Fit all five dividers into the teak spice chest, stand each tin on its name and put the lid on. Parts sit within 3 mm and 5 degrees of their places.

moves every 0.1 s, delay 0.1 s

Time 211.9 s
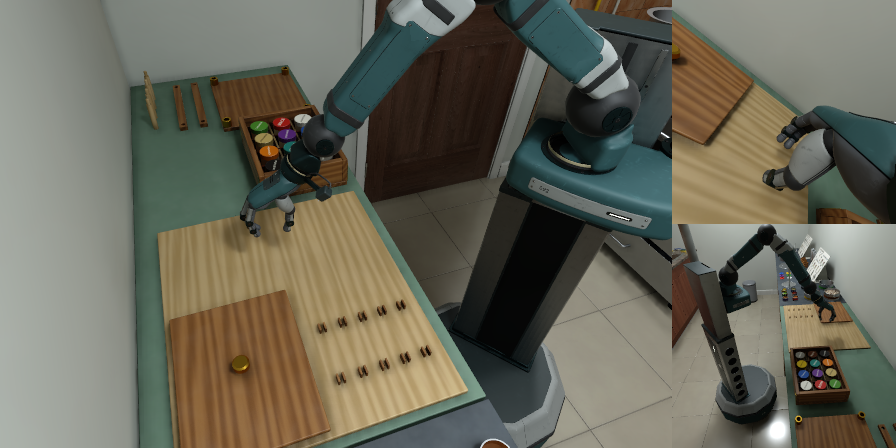C544 R466662409500600503401501485046t515516625i524577626m506577626e553544422

R494500447499492500500
R494500447499492500500
R494500447499492501500
R495501447499492500500
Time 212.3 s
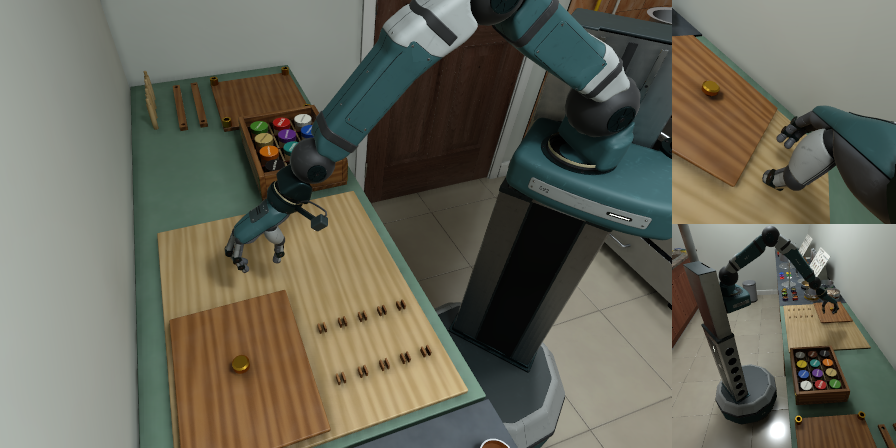C544 R463662389500600502403501474046t515516625i524577626m506578625e552547415

R495500447499492500500
R495500447499493500500
R495500448499493500500
R494500451499494500500
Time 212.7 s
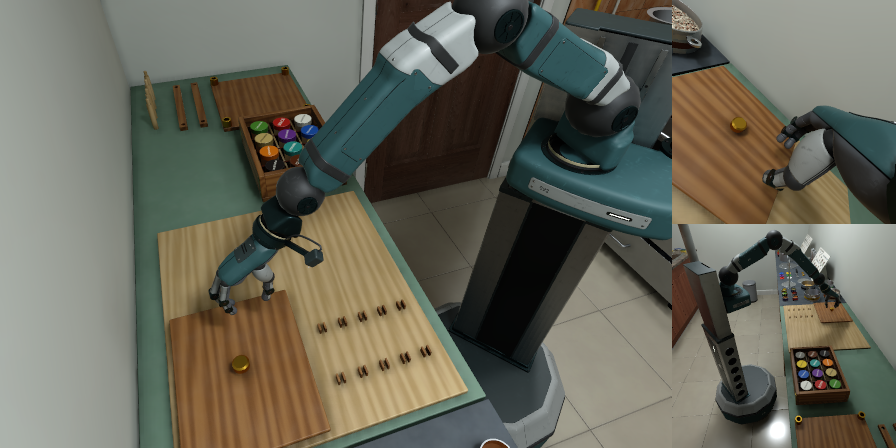C544 R461662363500600501408501462046t515516625i524577626m506578625e550554403

R495500454499494500500
R497500465499496501500
R498500477499497501500
R500500488
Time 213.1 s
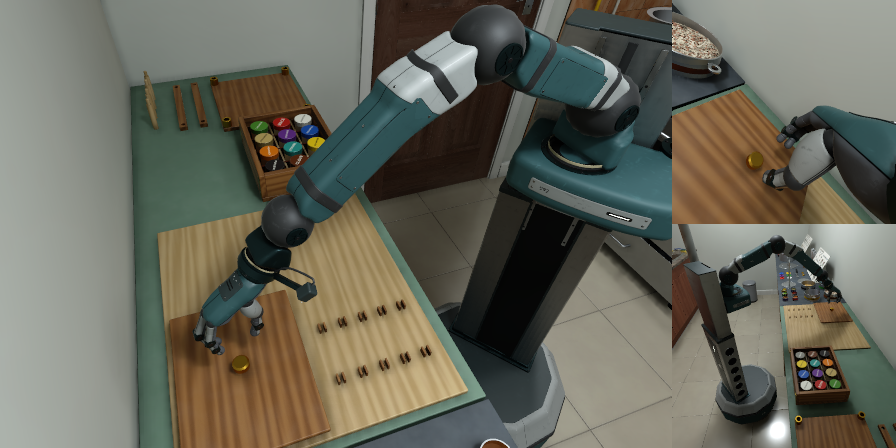C544 R459662348500600500410500456046t515516625i524577626m506578625e549561396

hold
hold
R500499500
R500500500
R500506500
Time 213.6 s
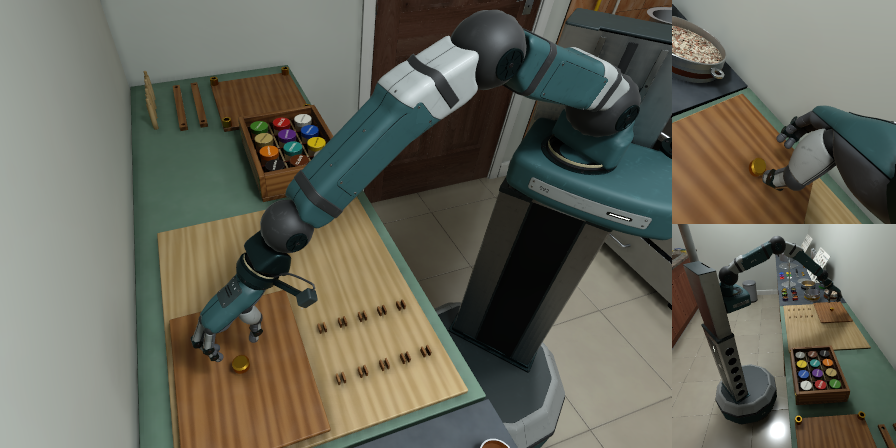C544 R459662347500600500411500455046t515516625i524577626m506578625e549561396

R500514501
R499523501
R499529501
R500530500
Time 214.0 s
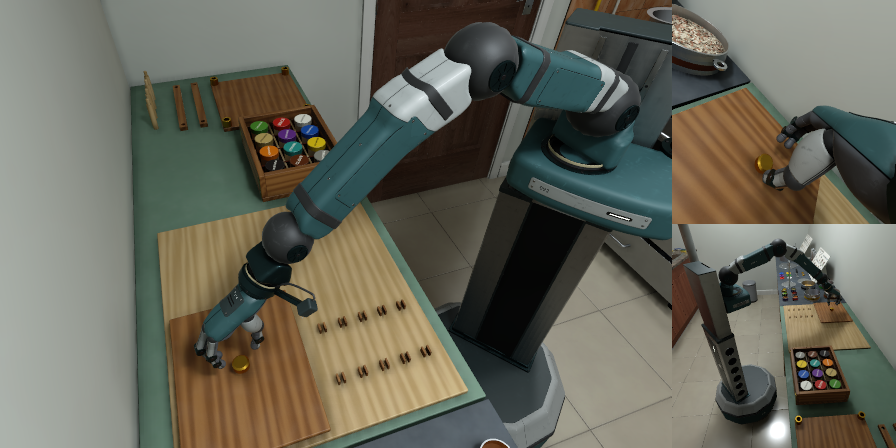C544 R459670347500600500410500455046t515516625i524577626m506578625e548565395

R500528500
R500522500
R500514500
R501507500
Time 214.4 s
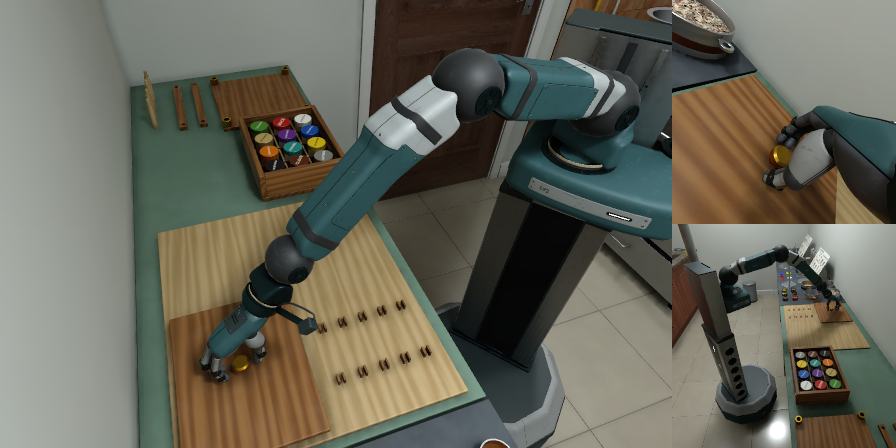C544 R459681347500600500410500455046t515516625i524577626m506578625e545573394

Rt500506500i500494500m500496501
hold
Rm500495500
R500505501t500506500i500493500m500494500
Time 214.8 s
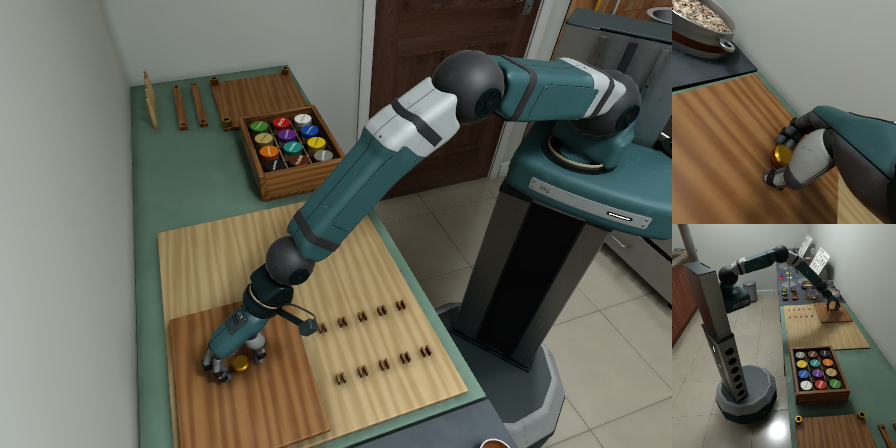C544 R459681347500600500410500455040t515518625i524572626m506574626e545573394

Rt501506500i500493500m500494500
Rt500507500i500493500m500495500
Rt500507499i500492499m500494499
Rt500509499i500492499m500494500
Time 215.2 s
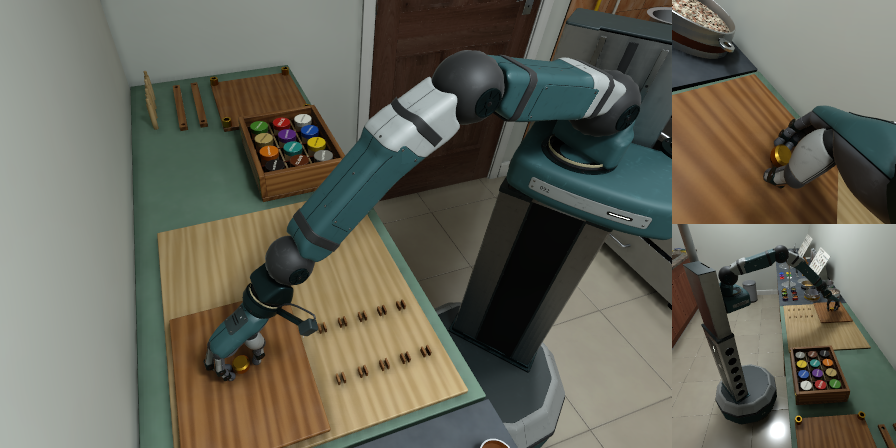C544 R459681347500600500410500455031t515520625i524565626m506567625e545573394

Ri500493499m500495500
R500505500500500500500i499499500m500501500
Rt500507500m500502500
Rt501507500
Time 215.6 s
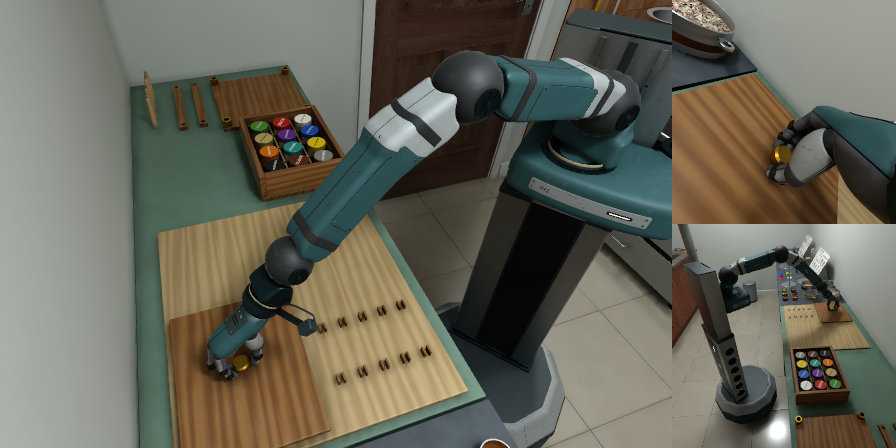C544 R459681347500600500410500456024t514524625i524562626m506565626e545573393

R500505501t501507500
Rt501509499
Rt501510499
hold
Rt501510498i500495499m500496499
Rt502519494i499490497m500492497
Rt503528490i498485495m499488495
Rt503530489i497485495m499488495
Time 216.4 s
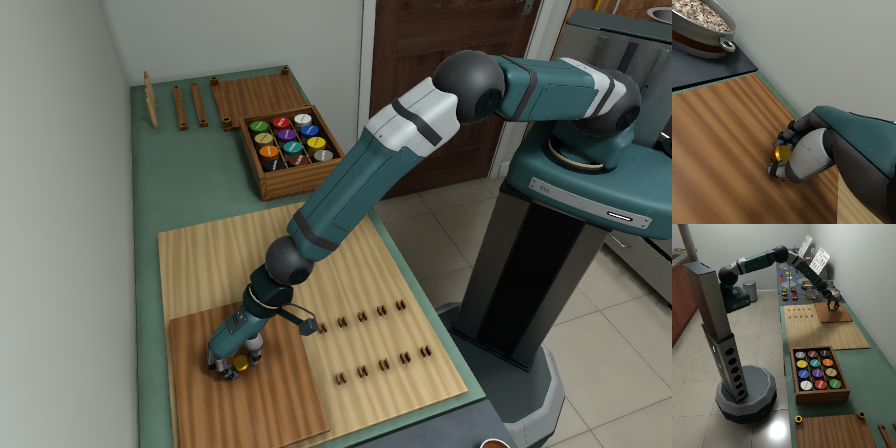C544 R459681347500600500410500456019t514529625i524562626m506564625e545573394

R499504500i497485495
R499499500
R499492501
R499480501
R499467501
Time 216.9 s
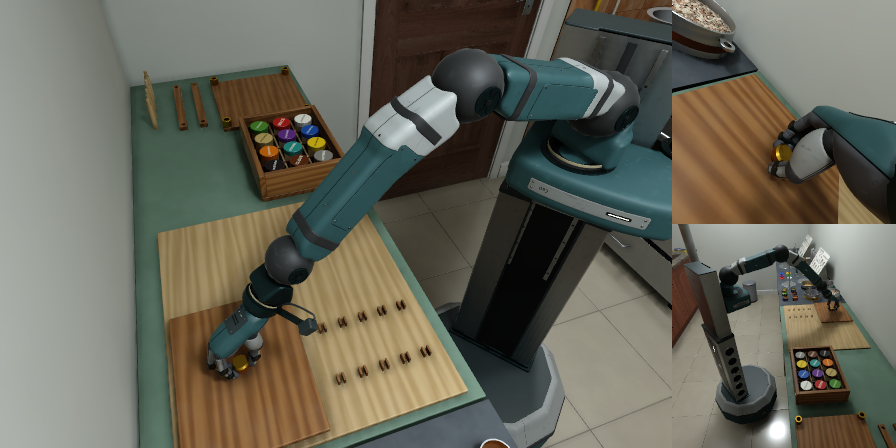C544 R459678347501600500410501456019t514529625i524562626m506564625e545571394

R500456501
R500454502
R499458511500502500500
R500465522500503500500
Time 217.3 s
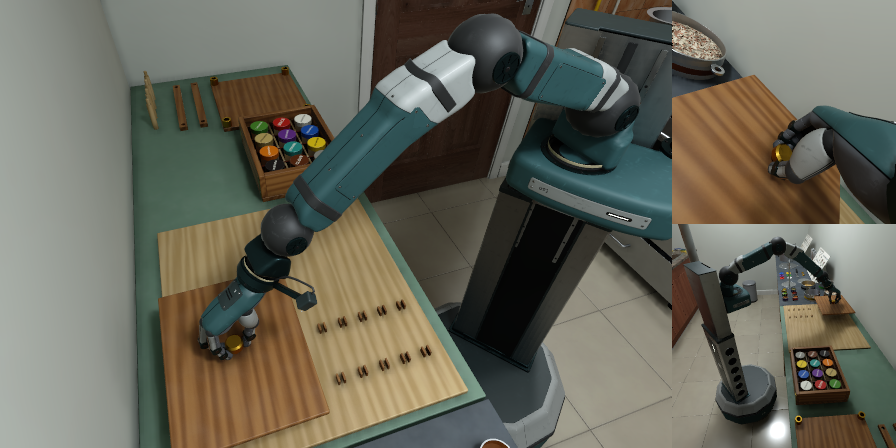C544 R459660349500600500410500457018t514529625i524562626m506564625e549559397

R500478534500505500500
R500491543500507500500
R499498548500507500500
R499498548500507500500
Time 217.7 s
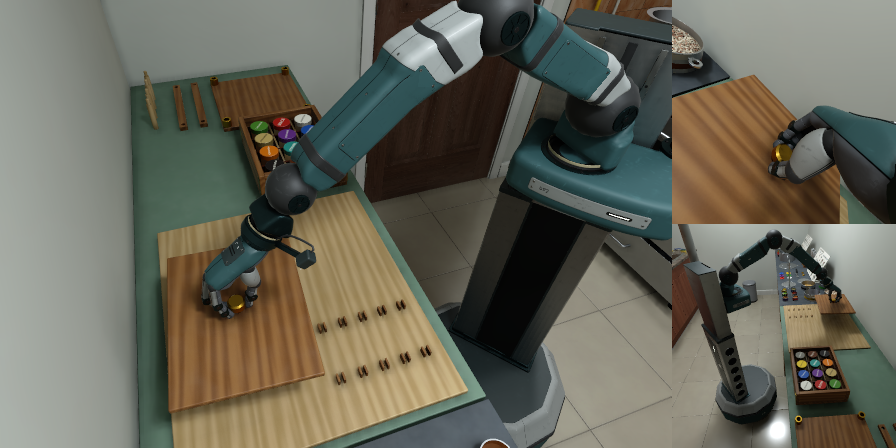C544 R458656366500600500406500465018t514529625i524562626m506564625e551551405

R500497548500508500500
R500497548500508499500
R499497548501507499500
R499498548501507500500
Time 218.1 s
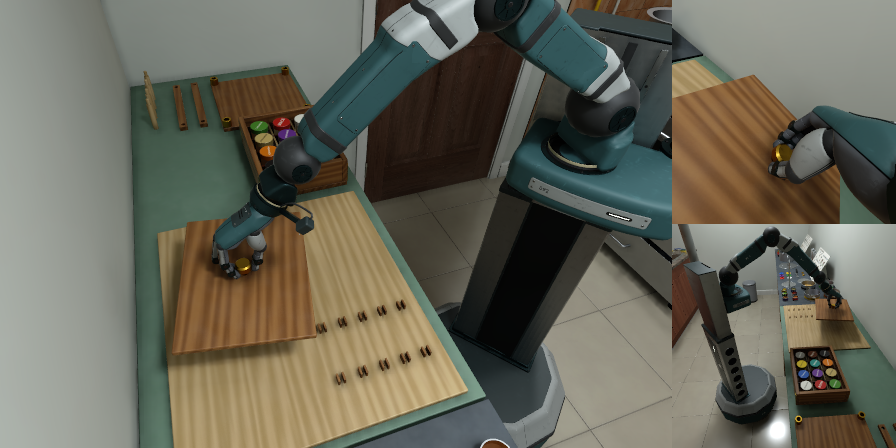C544 R458655387500600500403500476018t514529625i524562626m506564625e552547414

R500498548500508500500
R500497548500508500500
R500497549500508500500
R500497549500508500500
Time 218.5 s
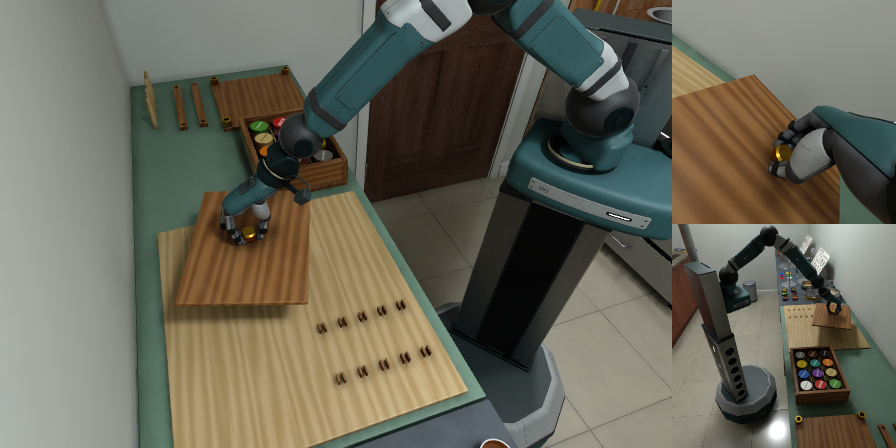C544 R458655405500600500401500487018t514529625i524562626m506564625e552545420

R500497549500508500500t505528490m500488495
R500498548500508500500
R500498548500508500500
R500498548500508500500
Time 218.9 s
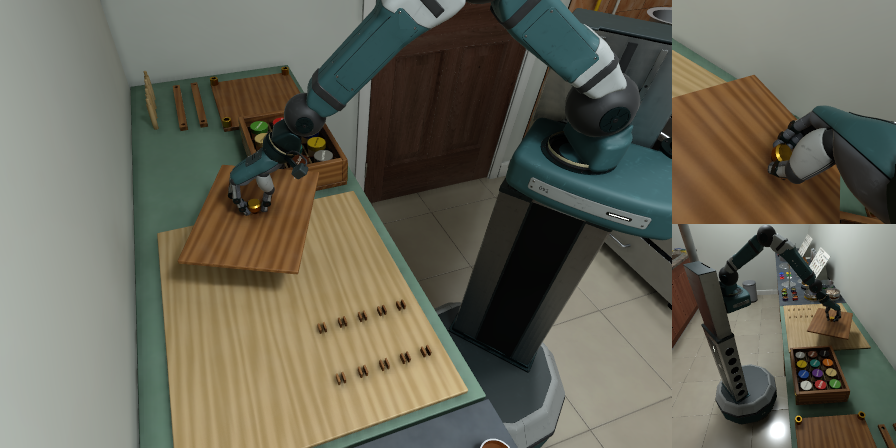C544 R457656428500600500400500502018t514529625i524562626m507564625e552544431

R500497549500508500500
R500497549500508500500
R501497548500508500500
R501498548500508500500
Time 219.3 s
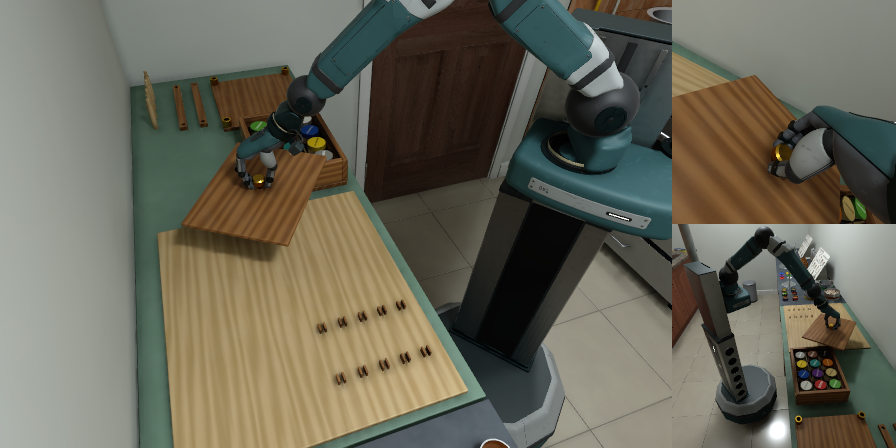C544 R457656449501600500401501514018t514529625i524562626m507564625e552545439

R500497549500508500500
R500497548500508500500
R500497547500507501500
R501497543501507501500
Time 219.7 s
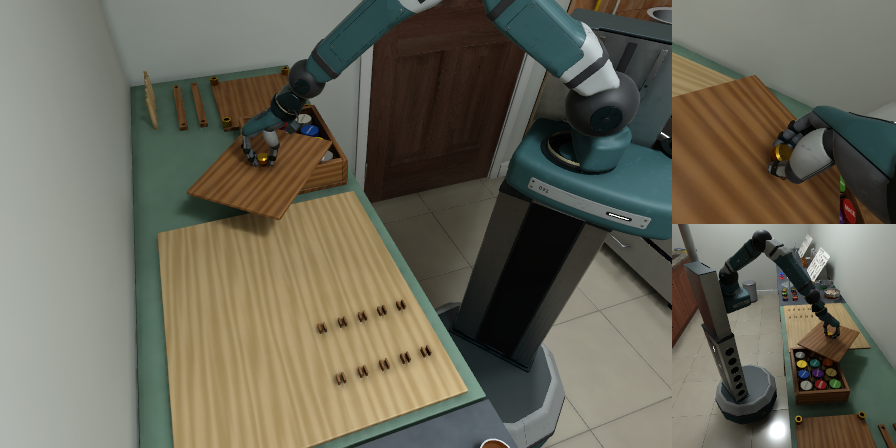C544 R457656469501600500404501526018t514529625i524562626m507564625e552547448

R501497534500505500500
R501497523500503500500
R501498511
hold
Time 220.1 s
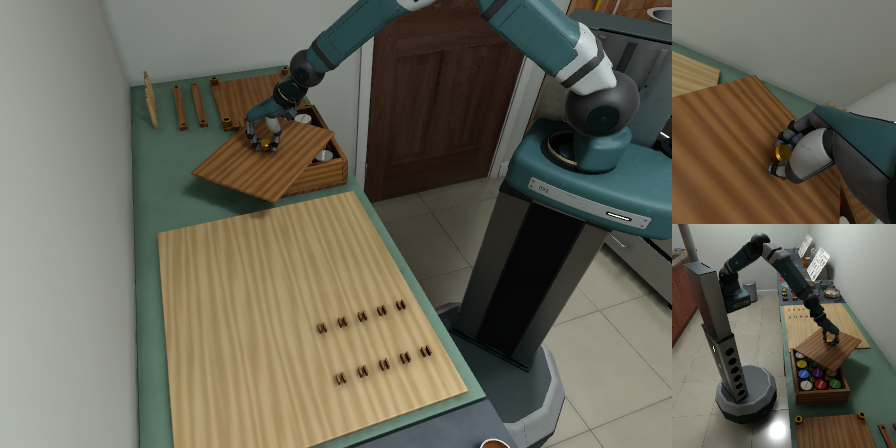C544 R457656480501600500405501532018t514529625i524562626m507564625e552549452

R501497501
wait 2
R501497500500500500500
B498500503
Ri497484494 B493500509
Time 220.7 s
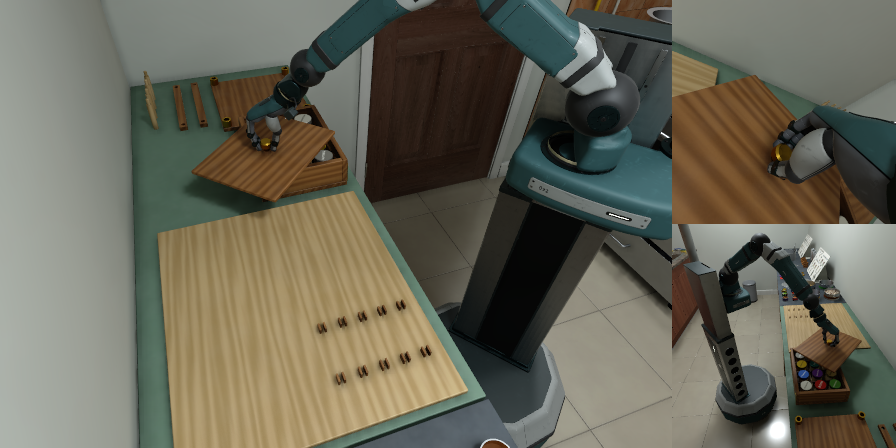C544 R457656480501600500405501532018t514529625i524562626m507564625e552549452

B487500518
B480499527
R501496500 B472499536
R500497499 B465499544
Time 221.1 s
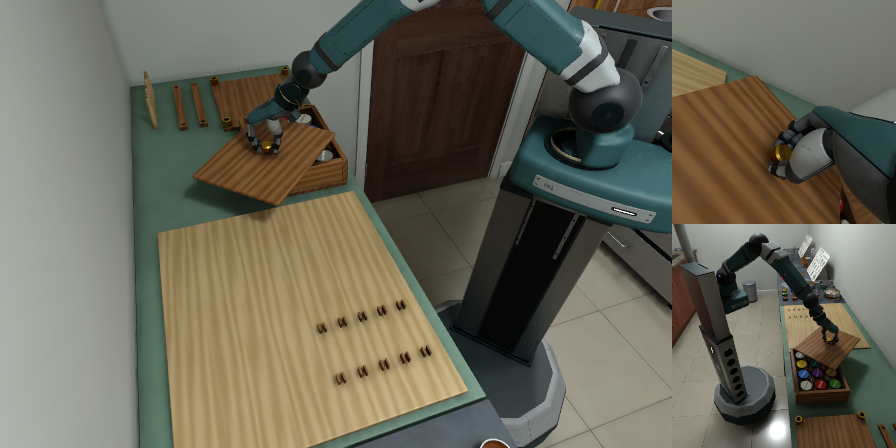C544 R458656474501600500403501525018t515529625i524562626m507563625e556549453

B460498551
R501497500 B455498559
R501497499 B450497565
B447496570
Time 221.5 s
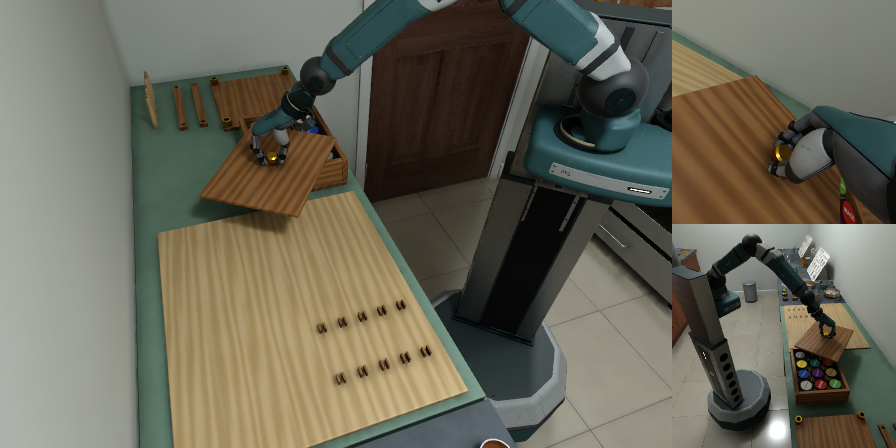C544 R464656462501600500400501509018t515529625i524562626m507563625e564549458

R501497500 B444496574
B442496575
B440496578
B438495580
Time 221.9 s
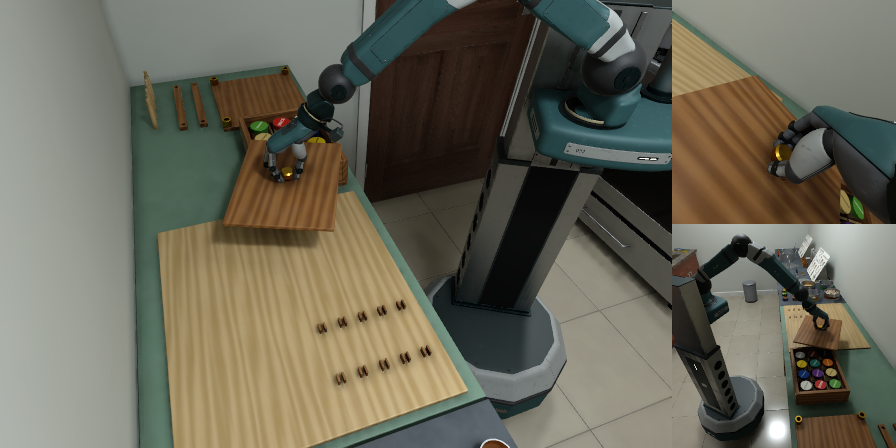C544 R476656447500600500401501485018t515529625i524562626m507563625e574549466

B439495579
B441495576
B443496572
R500498499 B446496569
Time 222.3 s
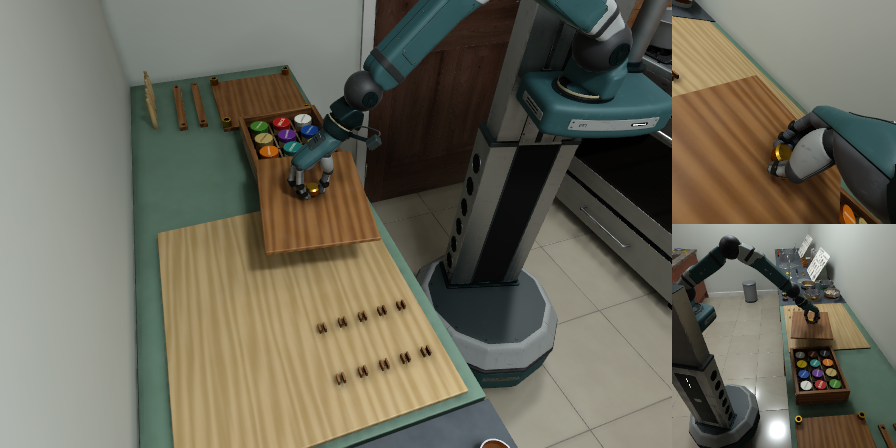C544 R491655434500600500408500462018t515529625i524562626m507563625e582549477

B450496565
B454497560
B459497551
B464498545
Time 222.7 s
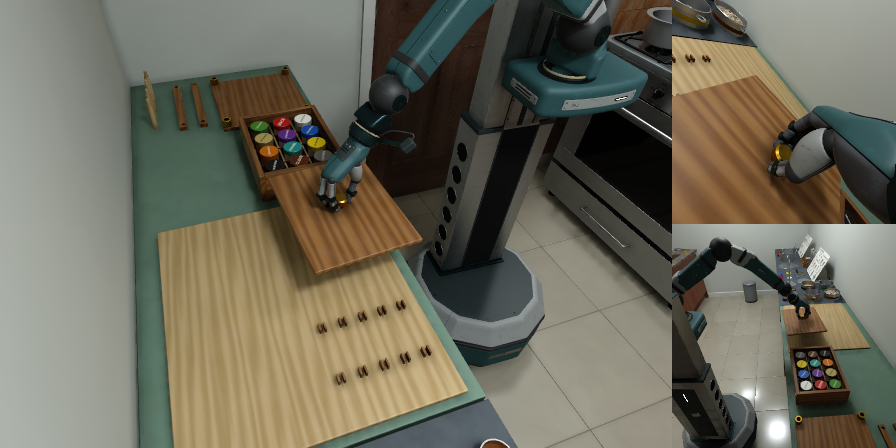C544 R505656427500600500417500444018t515529625i524562626m507563625e586549486

R500497500 B471498536
B478499528
R500498500 B485499520
B492499512
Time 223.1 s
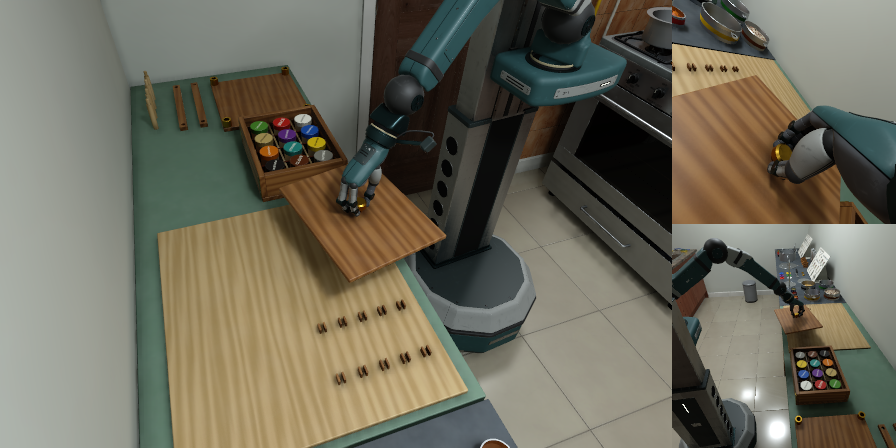C544 R513656425500600500423500436018t515529625i524562626m507563625e587549491

R500497501 B495499504
B489499498
B478499492
B465500484
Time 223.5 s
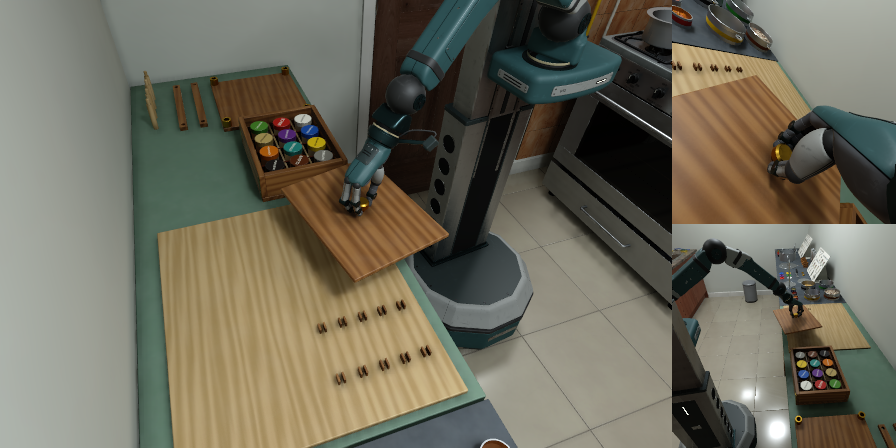C544 R513656427500600501424501435018t515529625i524562626m507563625e585549496

B454500476
R499497502 B446501474
B441501471
B438502470
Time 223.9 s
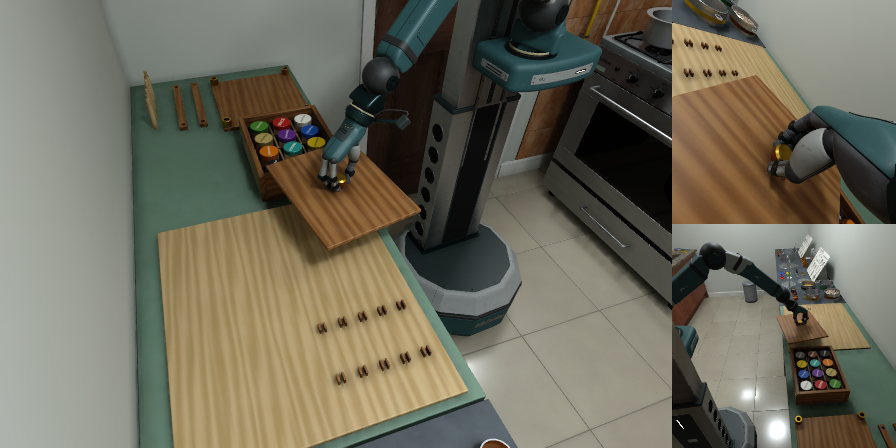C544 R497656453500600501421501439018t515529625i524562626m507563625e572549520

B438502470
B442502473
B447502476
B455502479
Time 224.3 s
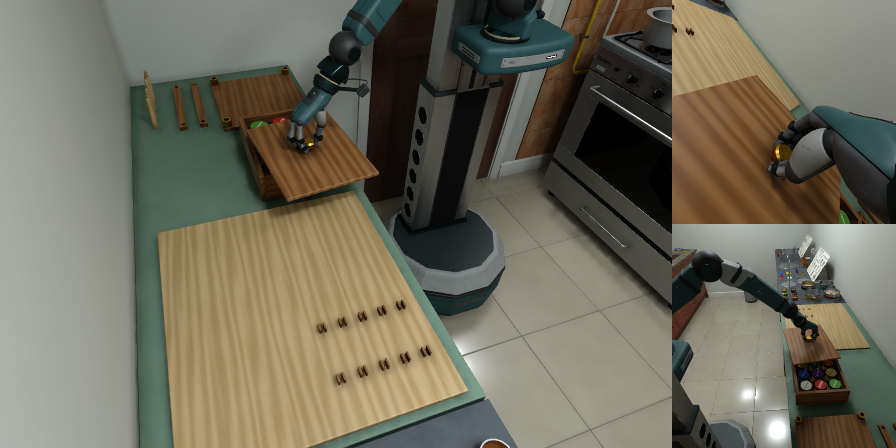C544 R481656485500600500417501445018t515529625i524562626m507563625e562549542

B465502484
R501497499 B478501491
B490501498
hold
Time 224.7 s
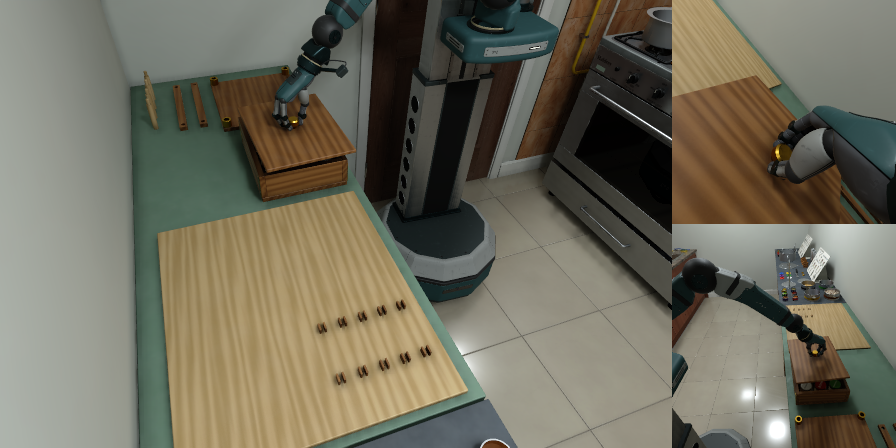C544 R471655507500600500414500449018t515529625i524562626m507563625e555549560

hold
hold
R500497502
hold
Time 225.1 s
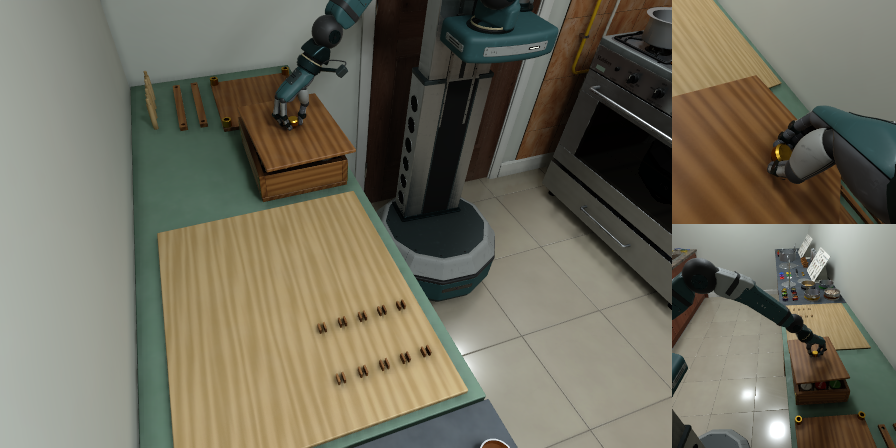C544 R471656507500600500414501449018t515529625i524562626m507563625e555549560

hold
hold
hold
R499499505500501499500 B500500500
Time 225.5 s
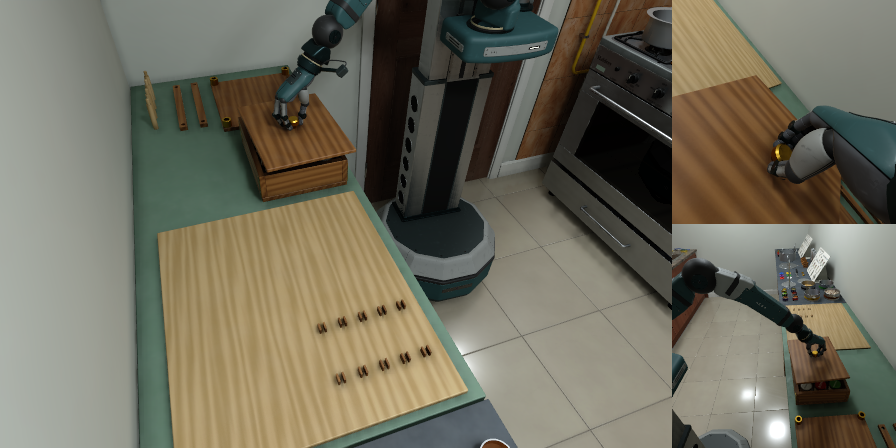C544 R472656506500600500414501449018t515529625i524562626m507563625e555549560

R498500510501502498500t503527490m499489495
R496501514501503496500
R495502516502504495500
R495502515501504496500
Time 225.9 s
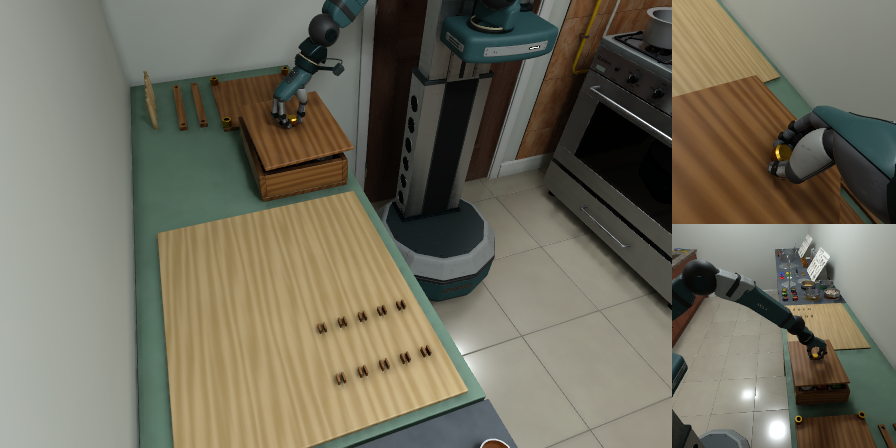C544 R470657512506600502412506453018t514529625i523562626m506563625e553550561

R496501512501503498500
R499503507
R500504502
R500504500
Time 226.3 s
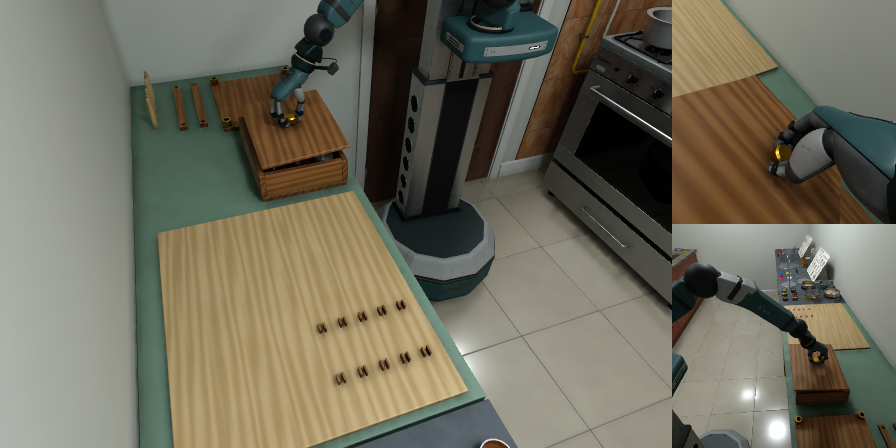C544 R469660515508600503411509455018t514529625i523562626m506563625e551552562

R500502500500500500500
R499500498
R498499495
R497499493500499500500
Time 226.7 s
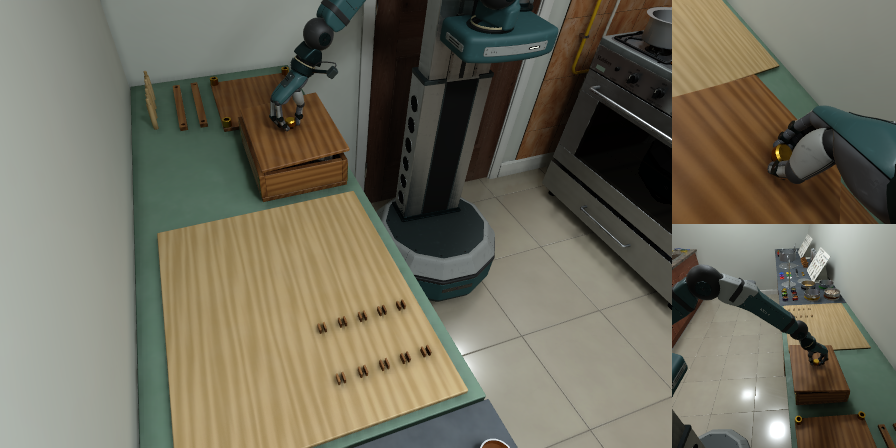C544 R469661514508600503411509455018t514529625i523562626m506563625e551553562

R497499493
R498499496
R499499498
R501501499499500501500
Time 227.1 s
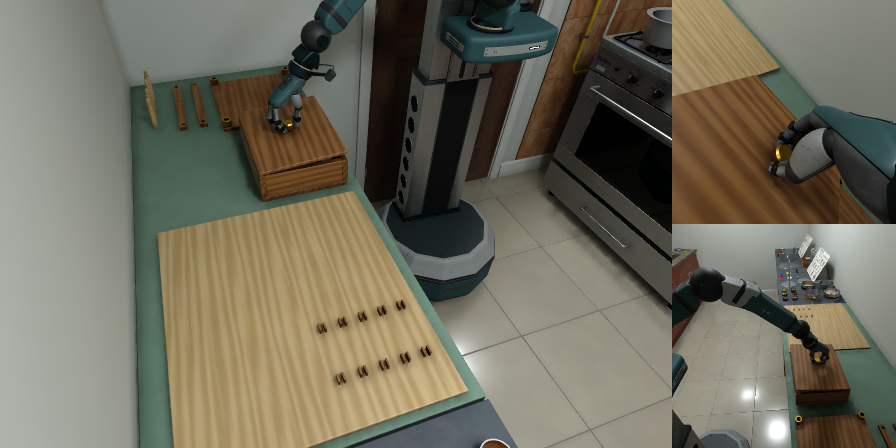C544 R467662512508600503411508454018t514529625i523562626m506563625e550555560

R501501500498500503500
R501502501498501503500
R501502501498501503500
R501502501
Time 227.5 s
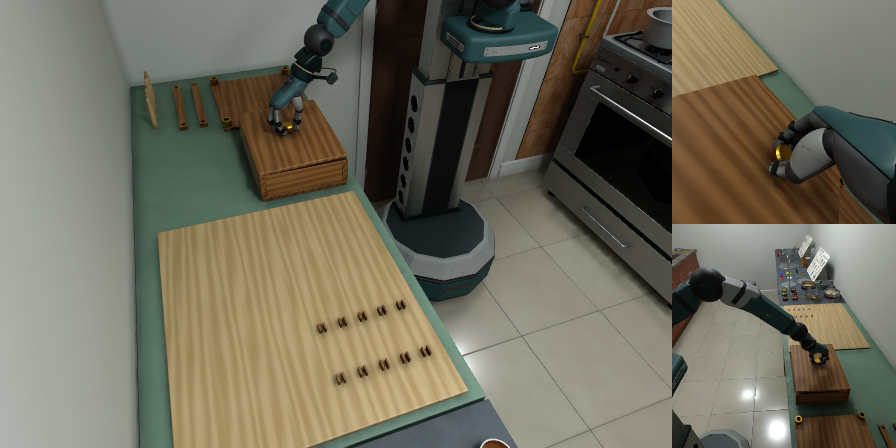C544 R467664511504600500411504455018t514529625i523562626m506563625e550555560

R501501502499500502500
R501501502
R501501503
R501501503500501500500
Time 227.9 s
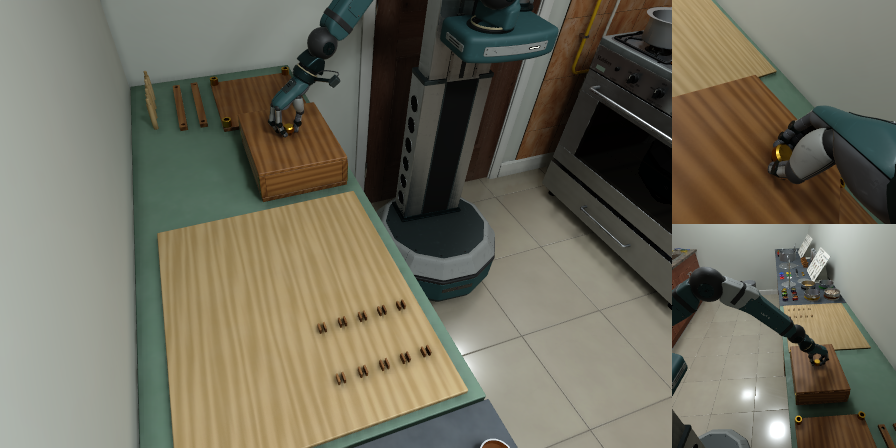C544 R468664512502600498411501455018t514529625i524562626m506563625e550555561

hold
R501501502500500500500
hold
R500498500
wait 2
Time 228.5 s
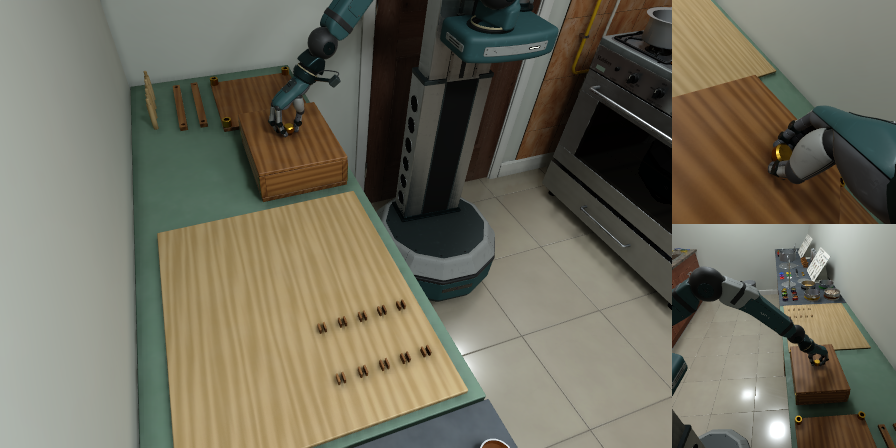C544 R468664512502600498410501456018t514529625i523562626m506563625e550555561

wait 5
Rt503526491
R500500500t501513497i499492498m500495498
Rt500499500i500501500m500501500
Rt500498500i500503500m500502500
Rt500496500i500504500m500504500
Rt501490500i500512500m500512500
Rt501485499i500516499m500518499
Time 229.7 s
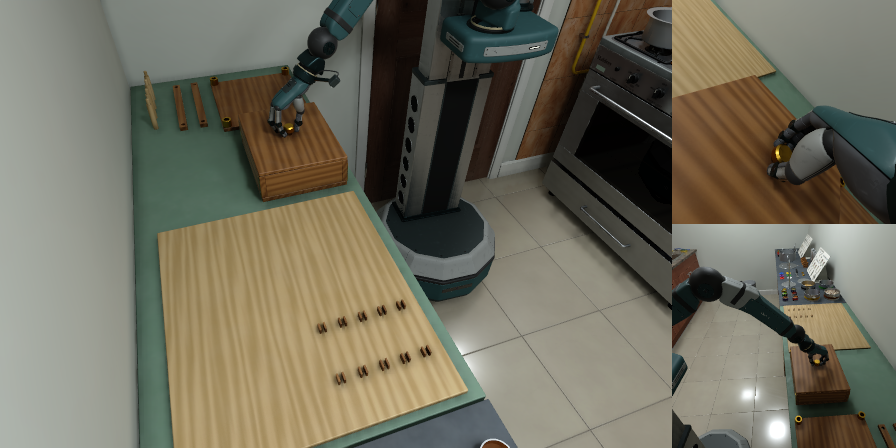C544 R468664512502600498410501456026t514526625i524566626m506567625e550555561

Rt501488499i500511500m500513500
Rt501495500m500508500
Rt500501500m500499500
Rt500502500m500497500
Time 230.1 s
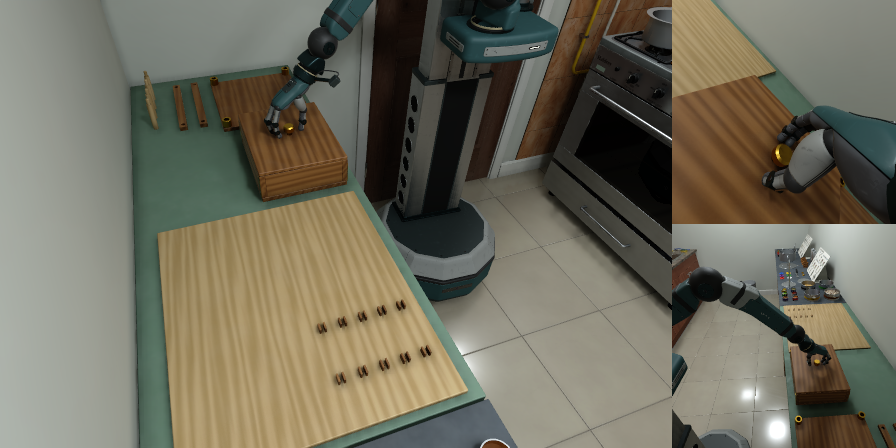C544 R468664512502600498410500456052t515514625i524579626m506582625e550555561

R501495501i500499500
R501487501t500499500i500501499m501499500
R502474502t500486500i500513499m501513500
R505462503t500479500i500521500m500520500
